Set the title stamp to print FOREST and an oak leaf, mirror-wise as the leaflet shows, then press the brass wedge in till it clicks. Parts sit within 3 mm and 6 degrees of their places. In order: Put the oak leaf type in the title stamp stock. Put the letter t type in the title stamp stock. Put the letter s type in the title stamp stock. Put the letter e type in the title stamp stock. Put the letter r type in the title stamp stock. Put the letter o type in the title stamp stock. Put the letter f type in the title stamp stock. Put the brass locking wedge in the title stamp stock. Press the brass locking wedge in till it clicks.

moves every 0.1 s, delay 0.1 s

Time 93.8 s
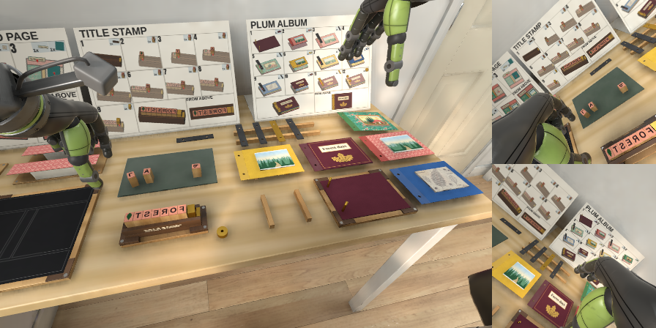C543 R548534349500600500471500596096t515488623i521606624m504606625r487607622l472604602e602543310 L441561318500600500520500402036t516489625i515418626m507457574r490459566l479460559e385508246

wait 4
L500500500
hold
hold
L499499499
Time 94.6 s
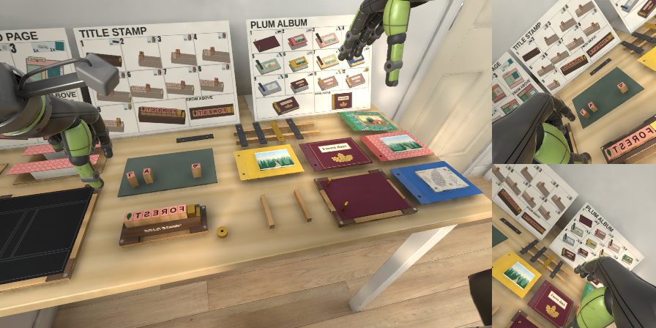C543 R548534349500600500471500596096t515488623i521606624m504606625r487607622l472604602e602543310 L441562318500600500520500402036t516489625i515418626m507457574r490459566l479460559e385508246

hold
hold
hold
hold
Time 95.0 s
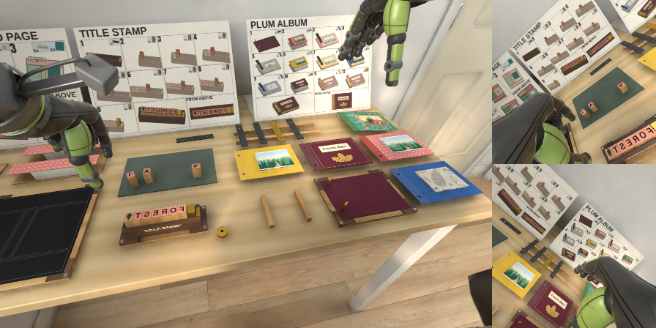C543 R548534349500600500471500596096t515488623i521606624m504606625r487607622l472604602e602543310 L441561318500600500520500402036t516489625i515418626m507457574r490459566l479460559e385508246

hold
hold
hold
hold
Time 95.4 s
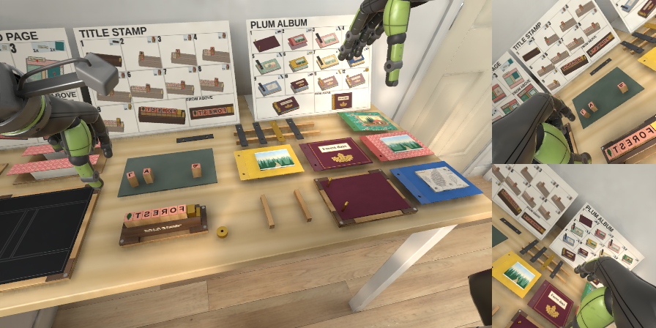C543 R548534349500600500471500596096t515488623i521606624m504606625r487607622l472604602e602543310 L441561318500600500520500402036t516489625i515418626m507457574r490459566l479460559e385508246

done
